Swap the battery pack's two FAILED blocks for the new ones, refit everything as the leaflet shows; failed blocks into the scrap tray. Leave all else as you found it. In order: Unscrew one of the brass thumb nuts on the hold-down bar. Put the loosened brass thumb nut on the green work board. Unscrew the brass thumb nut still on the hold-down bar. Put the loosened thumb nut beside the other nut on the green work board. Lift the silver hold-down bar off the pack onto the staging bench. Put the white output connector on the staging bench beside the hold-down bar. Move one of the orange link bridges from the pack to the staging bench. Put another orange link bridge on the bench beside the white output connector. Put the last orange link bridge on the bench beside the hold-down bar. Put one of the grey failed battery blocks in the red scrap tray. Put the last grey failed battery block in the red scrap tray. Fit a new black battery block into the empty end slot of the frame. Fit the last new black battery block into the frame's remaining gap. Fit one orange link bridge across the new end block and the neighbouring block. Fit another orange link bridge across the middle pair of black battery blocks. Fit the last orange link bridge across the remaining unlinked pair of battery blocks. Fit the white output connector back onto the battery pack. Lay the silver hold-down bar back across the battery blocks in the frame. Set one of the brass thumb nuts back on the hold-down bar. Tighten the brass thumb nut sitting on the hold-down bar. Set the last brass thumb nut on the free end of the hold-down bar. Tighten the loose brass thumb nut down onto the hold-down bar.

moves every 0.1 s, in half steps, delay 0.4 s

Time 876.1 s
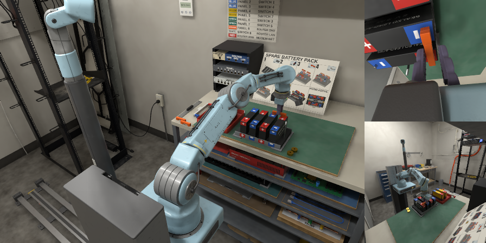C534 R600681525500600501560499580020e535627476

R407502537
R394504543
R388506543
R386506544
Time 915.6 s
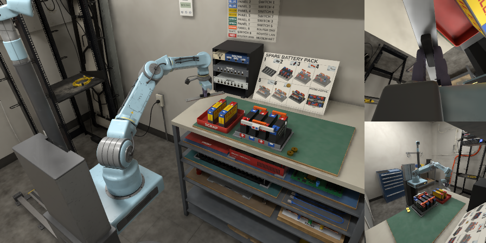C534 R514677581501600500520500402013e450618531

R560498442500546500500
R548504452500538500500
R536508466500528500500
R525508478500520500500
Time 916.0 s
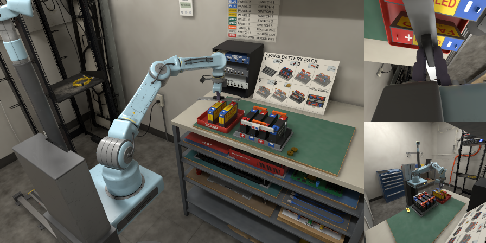C534 R533674563500600500470500405013e460618527

R513504488
hold
R498498501
hold
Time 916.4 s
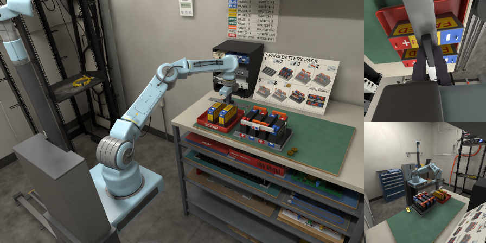C534 R544675553500600500444500417013e468621523

hold
hold
B500496500
B500486500
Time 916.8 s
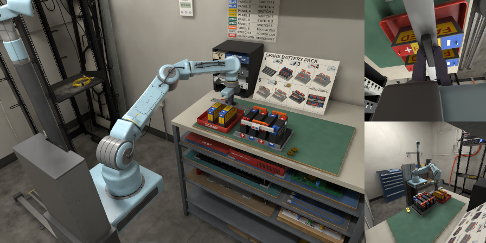C534 R545676551500600500440500420013e469621523

R501498498500502500500 B499472500
B499459500
R501498498500500500500 B500450500
B500444500
B499443500
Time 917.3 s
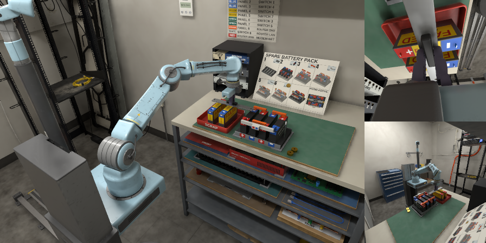C534 R548676549500600500440500420013e471621521

B499446500
B500453500
B500463501
B499475501
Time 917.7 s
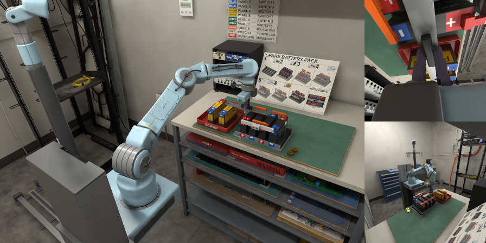C534 R566676536500600500440500420013e487621509

B500489500
hold
hold
hold
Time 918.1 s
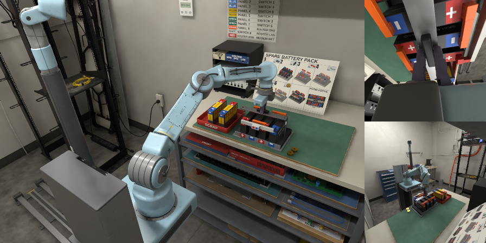C534 R581676524500600500440500420013e504621496

hold
hold
hold
R501508498
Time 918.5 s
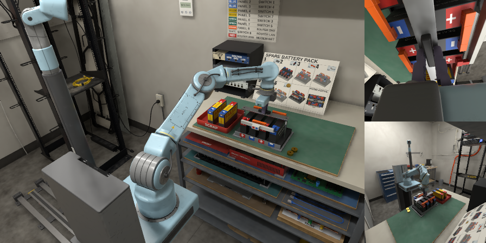C534 R582676523500600500440500420013e506621495

R501518498
R501518498502500501500
R500514500
R500508500500502500500
hold
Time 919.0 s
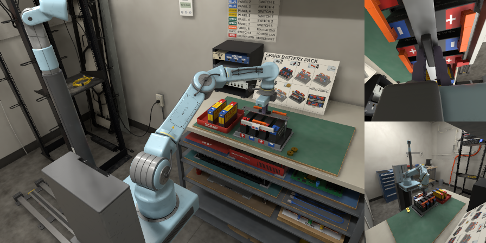C534 R582676523500600500440500420013e506622495

hold
hold
hold
hold
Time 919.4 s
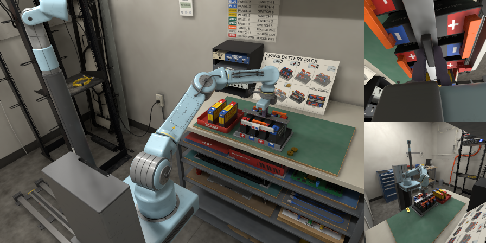C534 R583680523500600501439500420013e506623495

hold
R498498501
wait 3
R500506500
R498514501
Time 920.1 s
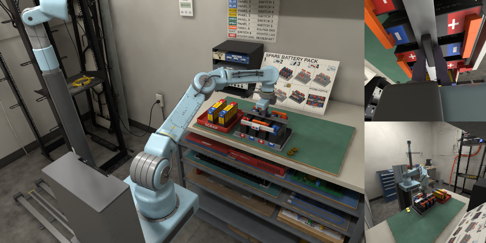C534 R582680523500600501439500421013e506623495

R498518501
R498514501
hold
hold
R500498500
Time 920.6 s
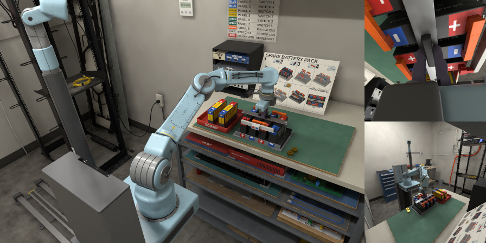C534 R582682523500600501439500421013e506623496

R500490500
R500474500
R498462499
R498468499
R500478500
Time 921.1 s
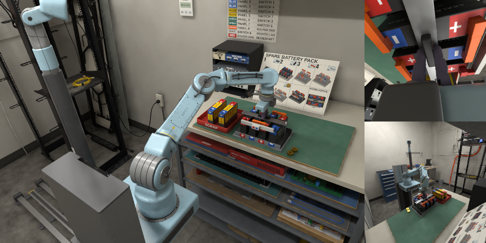C534 R582683523500600500439500421013e506624496

hold
hold
hold
R502508501
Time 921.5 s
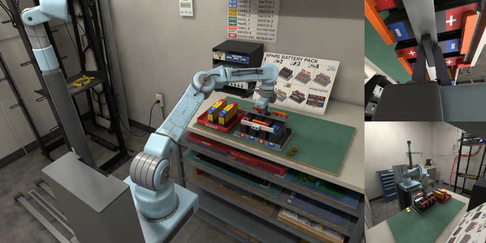C534 R582677523500600501439500421013e506621495

R502516499500498500500
R502520499
R500514500
R500506500
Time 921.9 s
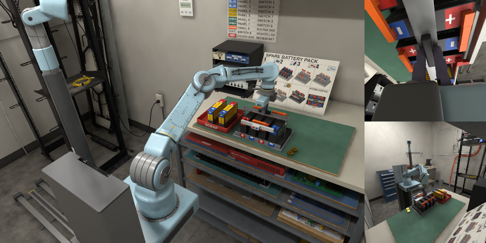C534 R582676523500600501439500421013e506621494

R500502500
hold
hold
R500506500
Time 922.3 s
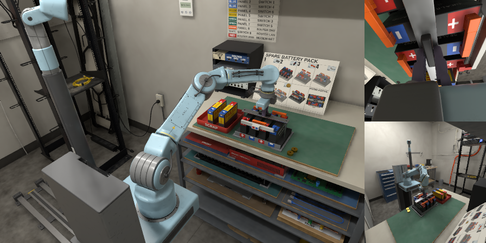C534 R583680523500600501440500420013e506622495

R500514500
R500518500
R498514501
R498506501
R500504500
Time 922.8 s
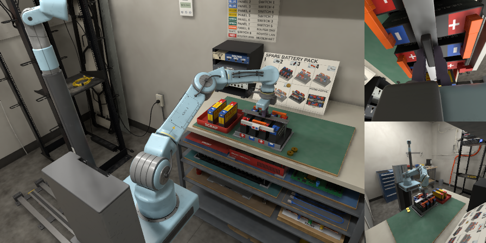C534 R583681523500600501440500420013e506623495

hold
hold
R500504500500500500513
hold
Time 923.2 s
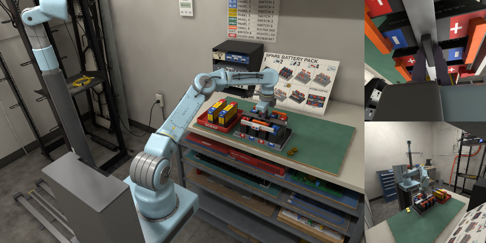C534 R582683523500600501440500420013e506624496

hold
hold
R502494501
R503480503
R504464501500498500500
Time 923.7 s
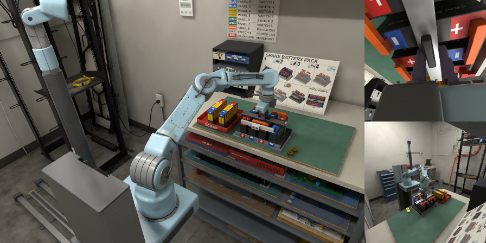C534 R582684523499600501440500420020e506624496

R505454496500496500500
R511460482500484500503e509484487
R522476464500464500503
R537492445500444500503
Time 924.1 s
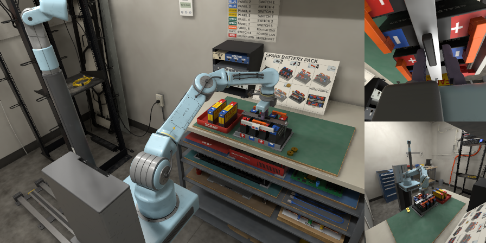C534 R583682524500600501440500420026e507624495

R550502424500426500500
R557506413500416500504
R557504413500414500500
R549504426499426498500
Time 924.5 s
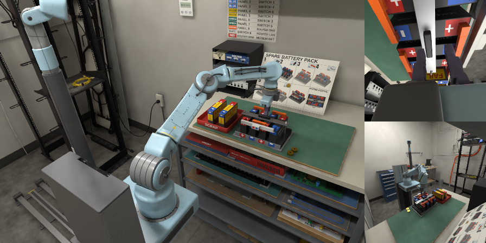C534 R586674520500600501452500412029e509620492

R534504446499446498500
R520510469500466500500
R512522479500478500500
R513546481498482501500e510522499
